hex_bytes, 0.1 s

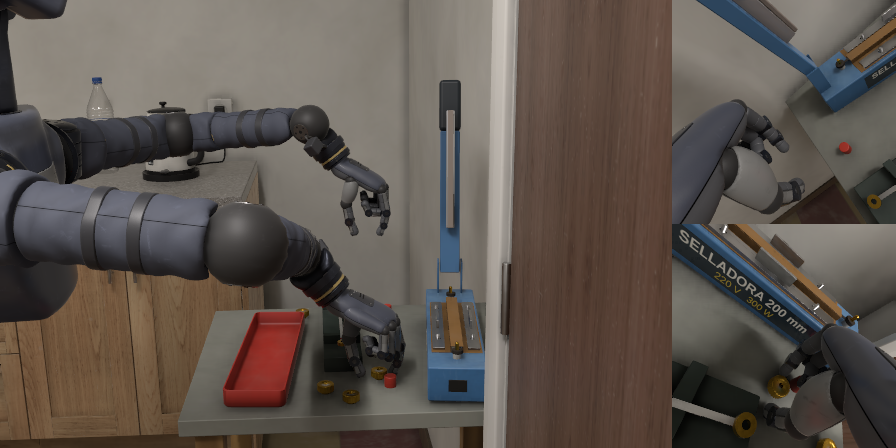R 50 509 1130, 6 100 -1, 99 -6 -10, 20, tips 15 22 124, 15 71 125, 7 44 71, -10 40 63, -21 40 57. L 50 373 1458, 0 100 0, -99 0 10, 19, tips 15 -23 125, 15 -70 126, 6 -43 74, -10 -41 66, -22 -39 59. Base. Camera 525, -1 24 97, 100 2 0

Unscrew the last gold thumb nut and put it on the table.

80C81F766800800800BF88008008008008008007F37FD8118008008007FA7FF813800800800800800800CE1800800800800800800800800800800800800800800800800800800
